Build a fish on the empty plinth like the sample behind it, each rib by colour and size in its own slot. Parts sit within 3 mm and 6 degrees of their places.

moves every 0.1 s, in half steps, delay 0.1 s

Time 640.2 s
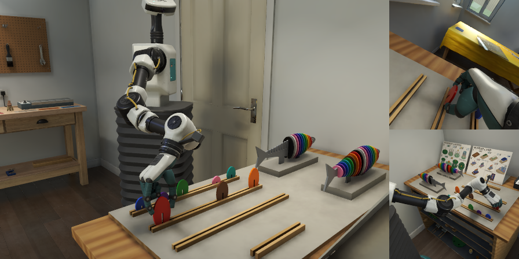C512 R477591434512597481422498438029t515516624i515577625m506544570r490540563l479539556e444539526

R501470503m500500497r500500497l500500498
R503442506500498500500m500500497r500500497l500500498
R512418516500494500500
R529414534500488500500m500500497r500501498l500501498
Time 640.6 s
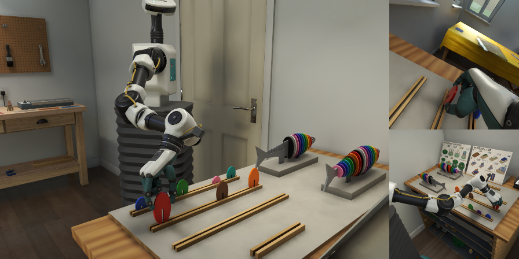C512 R478583434513597481422498437029t515516624i515576625m506544566r491540559l479539554e439533524

R551432557500478500500
R572450577500470500500
R586464589500464500500m500501498r499501498l500501499
R594470596502462501500
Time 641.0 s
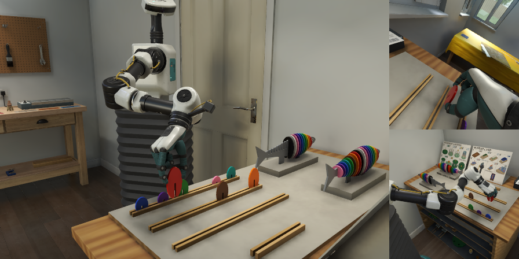C512 R490571446515597483434497425029t515516624i515576625m506544564r491541558l479540552e431519519

R596472597502462501500
R598470596503462499500r500502499l500501499
R598470596501460498500
R600470597500460500500
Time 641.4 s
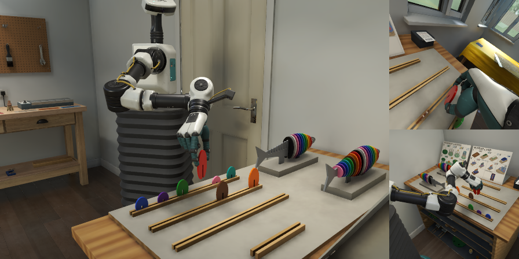C512 R509565465519598488456498410030t515516624i515576625m506545562r490542556l478542551e438534524

R600472597500462500500
R598472596500462500500
R598472596500460500500
R597472595500460500500
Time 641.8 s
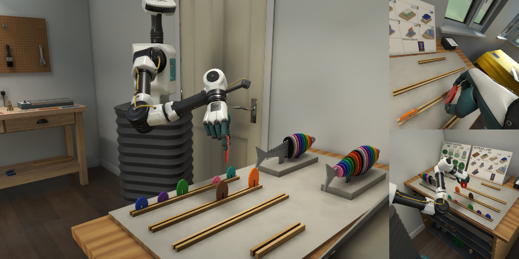C512 R530560485521598494483498402030t515516624i515576625m506545562r490543556l478542551e459554539

R597472595500462500500
R594472596500462500500
R596470597500462500500
R596470597500462500500
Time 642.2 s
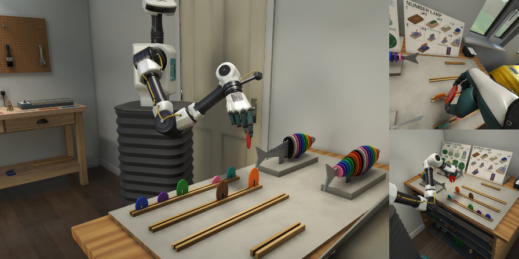C512 R550555505522598500510498401030t515516624i515576625m506545562r490543556l478542551e483560556

R597470595500462500500
R595472594500460500500
R592470595500460500500
R590476591501464498500
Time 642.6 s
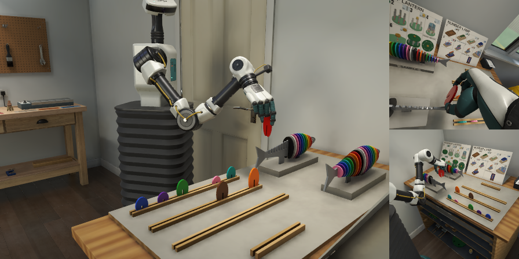C512 R570549524520598506537498407030t515516624i515576625m506545562r490543556l478542551e501556574

R585484586501466498500
R573510575500470500500
R560540562500476500500
R540568544501484498500
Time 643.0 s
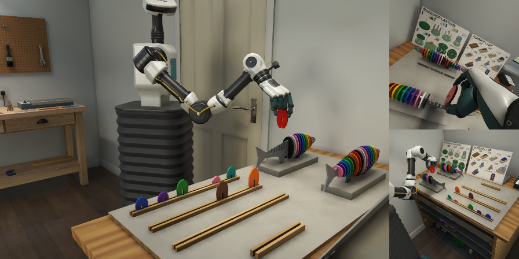C512 R587549541518598511558498418030t515516624i515576625m506545562r490543556l478542551e508552585

R517580523501492498500
R504574509499496497500
R500554504
R498530504
